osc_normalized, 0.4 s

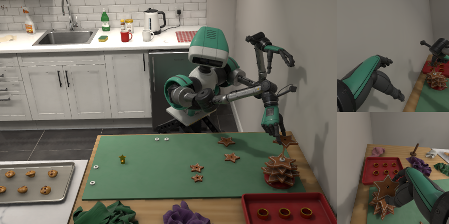R 765 -307 232, 42 13 -90, 29 -96 0, 34, tips 15 14 124, 15 81 125, 6 45 63, -10 42 56, -22 42 51. L 546 4 391, 51 -38 -77, -84 -6 -53, 96, tips 15 12 123, 21 -106 124, 4 -106 125, -12 -107 122, -28 -104 102. Base. Camera 1372 -1542 1093, -63 60 -49, 70 71 -3

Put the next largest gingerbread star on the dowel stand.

[-0.001, 0.005, -0.044, 0.000, 0.000, 0.000, 0.62, 0.000, 0.000, 0.000, 0.000, 0.000, 0.000, 0.000, 0.000, 0.000, 0.000, 0.000, 0.000, 0.000, 0.000, 0.000, 0.000, 0.000, 0.000, 0.000, 0.000, 0.000, -1.00, 0.000, 0.000, 0.000, 0.000, 0.000, 0.000, 0.000, 0.000, 0.000, 0.000, 0.000, 0.000, 0.000, 0.000, 0.000, 0.000, 0.000, 0.000]
